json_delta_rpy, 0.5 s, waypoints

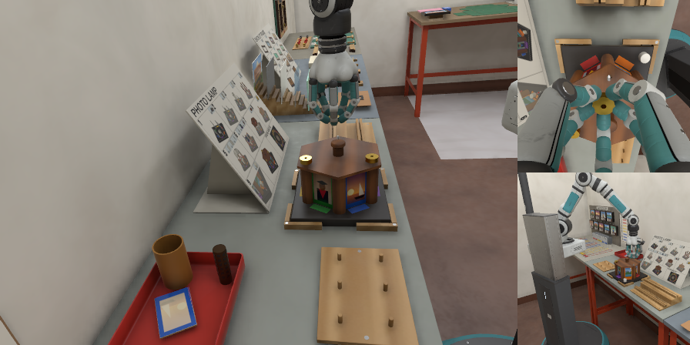R 345 -394 184, 0 1 -100, -29 96 1, 20, tips 0 -18 146, 17 -6 146, 10 14 146, -11 15 147, -17 -6 146. Base. Camera 608 387 502, -8 -87 -48, -98 15 -12

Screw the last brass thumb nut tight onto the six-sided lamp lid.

{"arm": {"position": {"x": -9.9, "y": -4.1, "z": 2.2}, "rotation": {"roll": 0.0, "pitch": 0.0, "yaw": 5.0}, "grip": 0.03, "thumb": {"thumb_x": 0.0, "thumb_y": 12.4, "thumb_z": -6.9}, "index": {"index_x": -17.0, "index_y": 9.0, "index_z": -10.0}, "middle": {"middle_x": -10.4, "middle_y": -15.1, "middle_z": -10.8}, "ring": {"ring_x": 12.8, "ring_y": -16.1, "ring_z": -11.1}, "little": {"little_x": 17.8, "little_y": 4.3, "little_z": -10.0}}}
